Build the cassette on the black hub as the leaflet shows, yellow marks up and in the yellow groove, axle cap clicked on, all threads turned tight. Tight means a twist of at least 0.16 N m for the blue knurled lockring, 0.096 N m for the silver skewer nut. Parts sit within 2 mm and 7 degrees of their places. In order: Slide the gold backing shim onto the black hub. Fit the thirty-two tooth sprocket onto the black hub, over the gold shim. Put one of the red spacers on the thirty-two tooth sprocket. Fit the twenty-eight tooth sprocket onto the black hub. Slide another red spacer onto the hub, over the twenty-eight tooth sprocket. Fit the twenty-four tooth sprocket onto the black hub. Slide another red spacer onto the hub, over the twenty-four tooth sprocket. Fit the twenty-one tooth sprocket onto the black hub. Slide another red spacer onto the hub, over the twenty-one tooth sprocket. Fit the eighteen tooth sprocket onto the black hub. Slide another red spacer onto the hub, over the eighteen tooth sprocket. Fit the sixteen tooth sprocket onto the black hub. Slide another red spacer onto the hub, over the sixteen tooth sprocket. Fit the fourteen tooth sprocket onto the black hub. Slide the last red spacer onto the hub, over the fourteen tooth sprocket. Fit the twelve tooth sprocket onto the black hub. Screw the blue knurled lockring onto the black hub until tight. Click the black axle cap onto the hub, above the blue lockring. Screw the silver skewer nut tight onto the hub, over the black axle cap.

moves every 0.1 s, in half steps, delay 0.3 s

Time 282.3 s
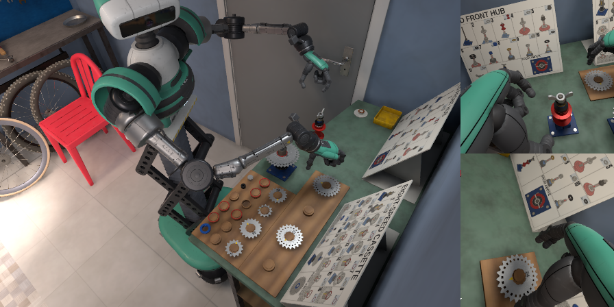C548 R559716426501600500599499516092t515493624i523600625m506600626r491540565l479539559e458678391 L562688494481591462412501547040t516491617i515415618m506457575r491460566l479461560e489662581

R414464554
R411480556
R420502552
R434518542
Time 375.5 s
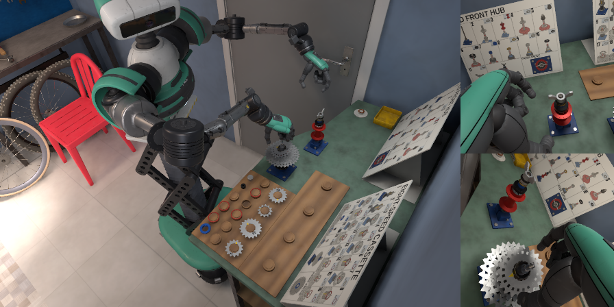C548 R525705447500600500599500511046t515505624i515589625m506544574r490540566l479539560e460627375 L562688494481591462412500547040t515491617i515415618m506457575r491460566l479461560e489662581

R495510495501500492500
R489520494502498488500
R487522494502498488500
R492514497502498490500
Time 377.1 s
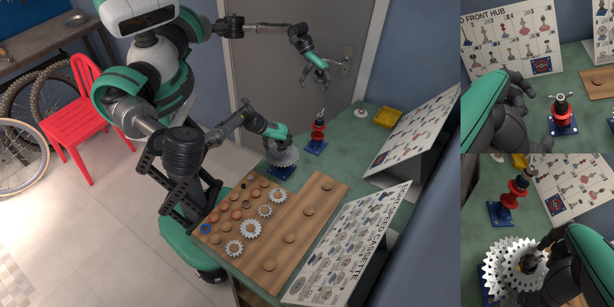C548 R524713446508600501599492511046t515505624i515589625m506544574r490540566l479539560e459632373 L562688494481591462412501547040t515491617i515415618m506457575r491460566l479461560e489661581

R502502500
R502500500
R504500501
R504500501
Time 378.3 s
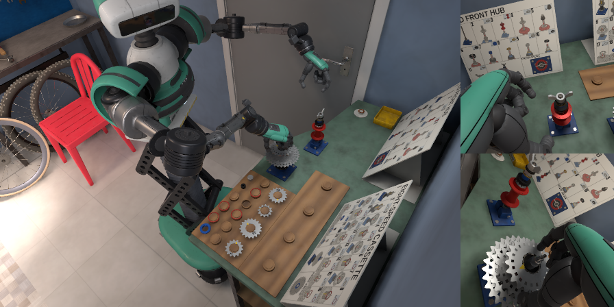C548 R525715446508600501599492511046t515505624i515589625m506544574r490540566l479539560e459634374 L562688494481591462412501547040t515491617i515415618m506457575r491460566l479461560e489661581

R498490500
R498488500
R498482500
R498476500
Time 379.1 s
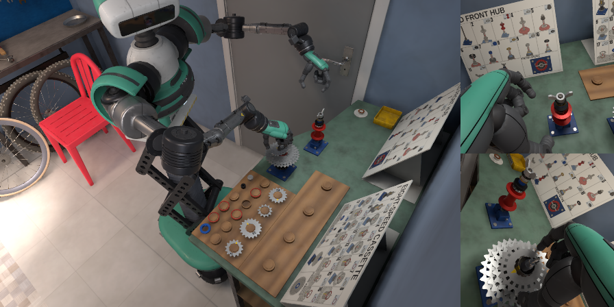C548 R524710446508600501599491511046t515505624i515589625m506544574r490540566l479539560e458632373 L562688494481591462412501547040t515491617i515415618m506457575r491460566l479461560e489661581

hold
hold
R502498502500510502500e511494510
R503496505500518502500
R505494509502528502500
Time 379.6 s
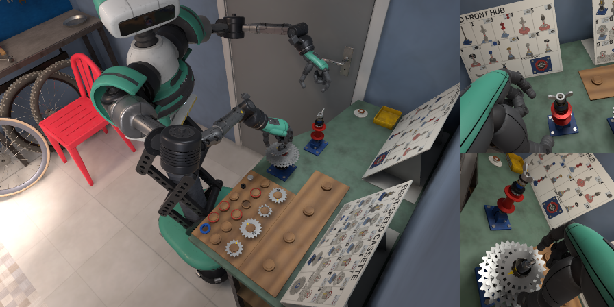C548 R524708446508600501599492511046t515505624i515589625m506544574r490540566l479539560e458630373 L562688494481591462412501547040t515491617i515415618m506457575r491460566l479461560e489661581

R507490509501534504500
R505492509501538506500
R505492509499538504500e531498536
R503494507499540504500e529496535
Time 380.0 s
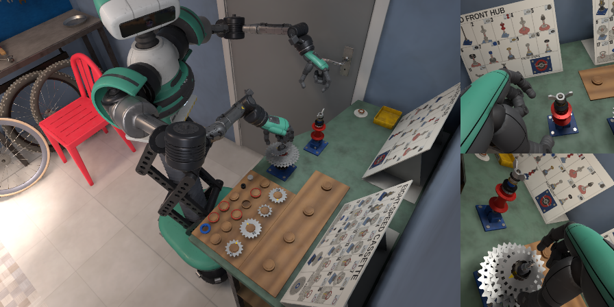C548 R525707447507600501600493500046t515505624i515589625m506544574r490540566l479539560e460630375 L562688494481591462412501547040t515491617i515415618m506457575r491460566l479461560e489662581

R501496504501540504500
R502500500501538504500
R500502500499534504500
R500500500499526504500
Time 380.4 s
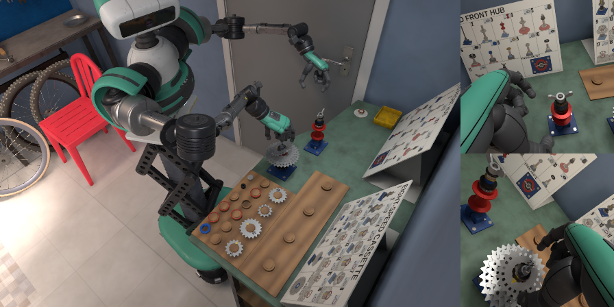C548 R526705449503600500595497469046t515505624i515589625m506544574r490540566l479539560e466630382 L562688494481591462412500547040t515491617i515415618m506457575r491460566l479461560e489662581

R500498500500518502500
R500498500500510502500
hold
R500500500500500500500
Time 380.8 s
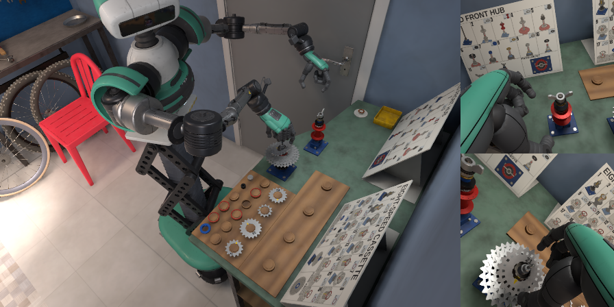C548 R526706448500600500586500449046t515505624i515589625m506544574r490540566l479539560e470632387 L562688494481591462412500547040t515491617i515415618m506457575r491460566l479461560e489662581

hold
R498502500
R492512501497498493500
R486520502494498489500e505502507
R488520502494498489500
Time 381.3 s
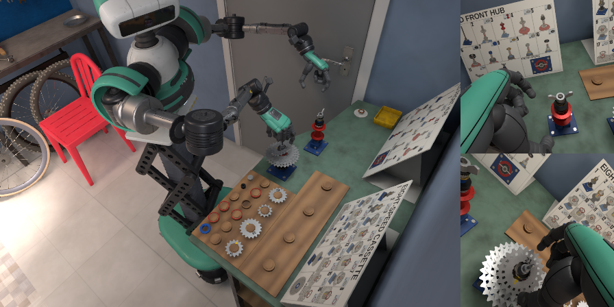C548 R526705449500600500584500446046t515505624i515589625m506544574r490540566l479539560e471632388 L562688494481591462412501547040t515491617i515415618m506457575r491460566l479461560e489662581

R491516503495498493500
R496510501
R498510500
R500510500
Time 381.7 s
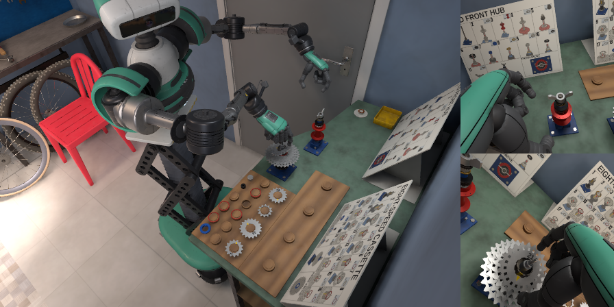C548 R524709449506600497585493447046t515505624i515589625m506544574r490540566l479539560e471633389 L562689494480591462412500547040t515491617i515415618m506457575r491460566l479461560e489662581

R500510500
R500510500
R500508500
R500508500
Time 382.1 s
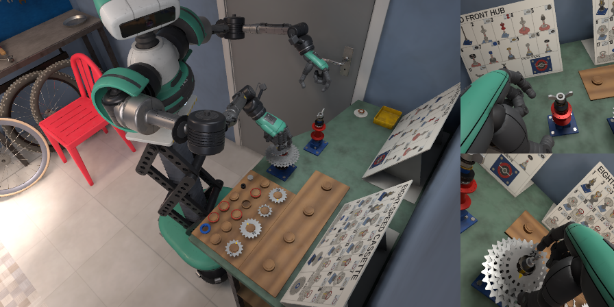C548 R523711449507600496585492448046t515505624i515589625m506544574r490540566l479539560e472634389 L562688494481591462412501547040t515491617i515415618m506457575r491460566l479461560e489662581

R500510500
R500510500
R500508500
R500504498
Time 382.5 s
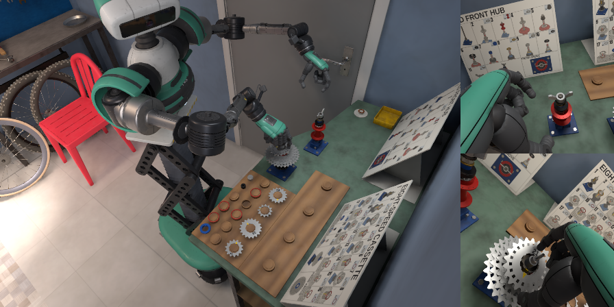C548 R523713449507600496585492448046t515505624i515589625m506544574r490540566l479539560e472635390 L562688494481591462412501547040t515491617i515415618m506457575r491460566l479461560e489662581

R502502498
R503500496
R503500496
R503498496
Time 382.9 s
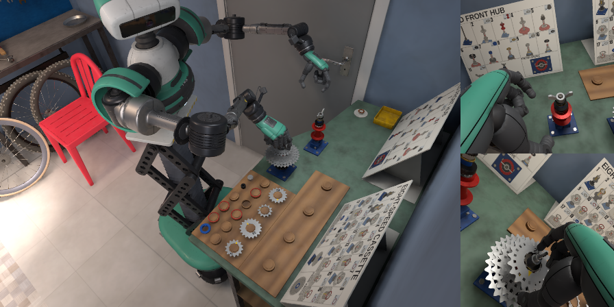C548 R524715449507600496585492448046t515505624i515589625m506544574r490540566l479539560e472636390 L562688494481591462412501547040t515491617i515415618m506457575r491460566l479461560e489662581

R504498499
hold
hold
hold
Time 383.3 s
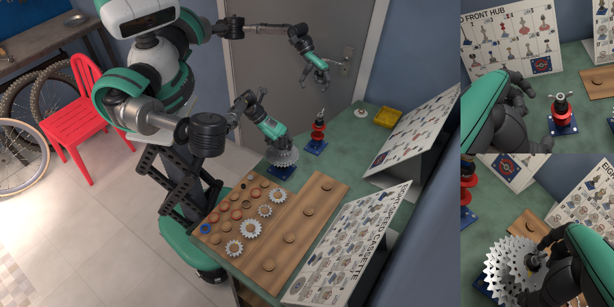C548 R524715448507600496585492448046t515505624i515589625m506544574r490540566l479539560e472636390 L562688494481591462412501547040t515491617i515415618m506457575r491460566l479461560e489662581

R498496500
R498494500
R498490500
R500488500
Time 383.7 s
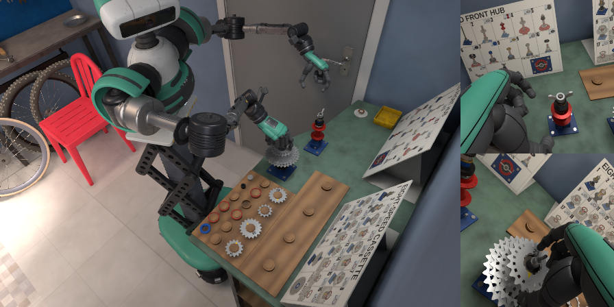C548 R525715448507600496585492448046t515505624i515589625m506544574r490540566l479539560e472636390 L562688494481591462412501547040t515491617i515415618m506457575r491460566l479461560e489662581

R500482500
R498478502e500484502
R498476502e500480502
R500476502
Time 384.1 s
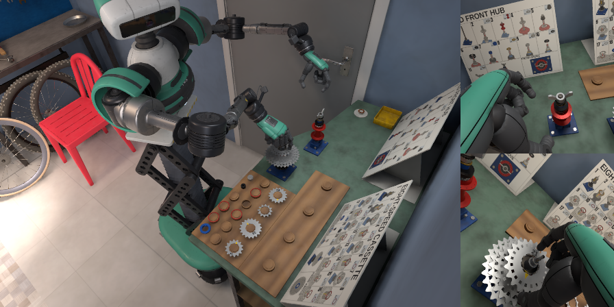C548 R524713448507600496585492448046t515505624i515589625m506544574r490540566l479539560e472636389 L562688494481591462412501547040t515491617i515415618m506457575r491460566l479461560e489662581

R500486500
hold
hold
hold
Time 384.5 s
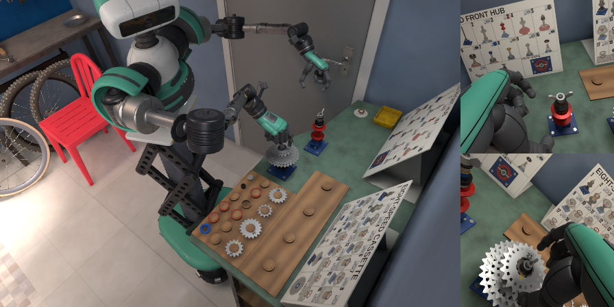C548 R524709448507600496585492448046t515505624i515589625m506544574r490540566l479539560e471632389 L562688494481591462412501547040t515491617i515415618m506457575r491460566l479461560e489662581

R498490500t500495500i500505500
R498480500t500489500i500511500
R500478500t500485499i500512500
R500482500t500488498i500511498
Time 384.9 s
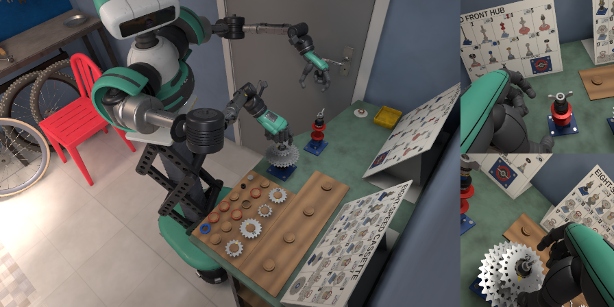C548 R524708448507600496585492448046t515505624i515589625m506544574r490540566l479539560e471632389 L562688494481591462412500547040t515491617i515415618m506457575r491460566l479461560e489662581

hold
Ri500503499
Rt500499500
hold
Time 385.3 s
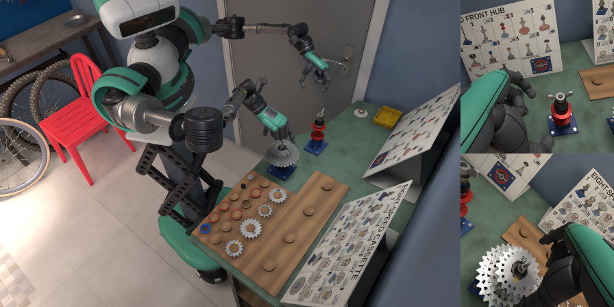C548 R524704448507600496585492448069t515489623i515603625m506544574r490540566l479539560e471631388 L562688494481591462412501547040t515491617i515415618m506457575r491460566l479461560e489662581

hold
R500498500
hold
Ri502500500m500500504
